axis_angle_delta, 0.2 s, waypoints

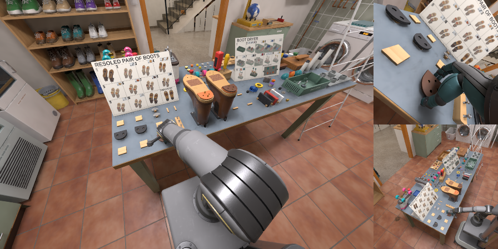R 397 103 15, 2 0 -100, 100 -1 2, 59, tips 13 4 105, 17 76 105, 3 75 105. Base. Head -22 50. Camera 11 130 552, 60 -24 -77, -37 -93 0

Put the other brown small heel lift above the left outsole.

gripper: 5.0; thumb: 0.0 0.5 0.0; index: 0.0 -0.4 0.0; middle: 0.0 -0.5 0.0
base: 0.0 0.0 0.0
head: 0.0 -0.1
